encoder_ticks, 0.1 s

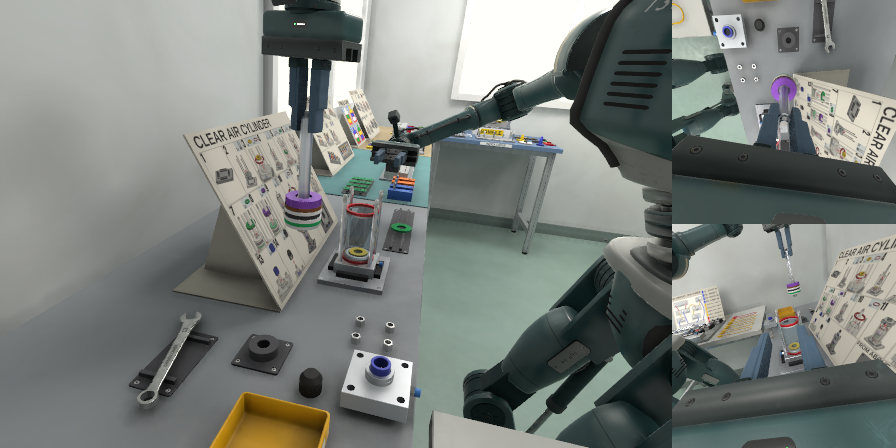R joints 40 70 -67 85 -5 70 -117, 424 -256 966, 12 99 -1, 99 -12 0, 34. L joints 105 29 -95 85 -77 93 128, 508 124 1082, 1 0 -100, 95 -31 1, 15. Torso joints 416. Base. Camera 376 608 1143, 16 -92 -37, -98 -20 7
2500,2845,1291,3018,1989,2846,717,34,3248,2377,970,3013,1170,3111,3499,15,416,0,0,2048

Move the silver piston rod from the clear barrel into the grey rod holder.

2500,2845,1291,3019,1989,2846,718,34,3226,2432,920,3017,1146,3062,3663,0,415,0,0,2048
